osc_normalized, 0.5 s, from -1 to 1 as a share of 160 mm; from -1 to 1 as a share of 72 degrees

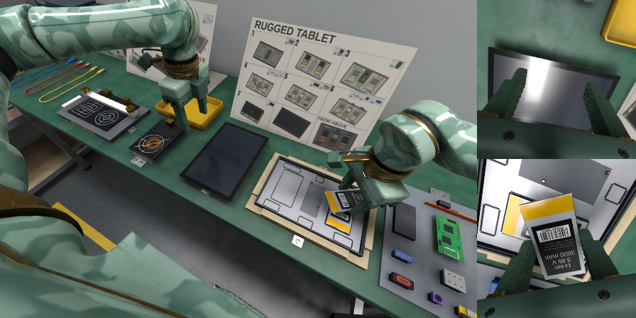R 470 -92 858, 1 0 -100, 83 57 0, 51. L 455 320 934, 0 0 -100, 100 1 0, 66. Base. Camera 175 36 1264, 53 29 -80, 49 -87 0

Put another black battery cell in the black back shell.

[-0.086, 0.674, -0.020, -0.001, 0.000, 0.610, 0.25, 0.000, 0.000, 0.000, 0.000, 0.000, 0.000, -0.20, 0.000, 0.000, 0.000]
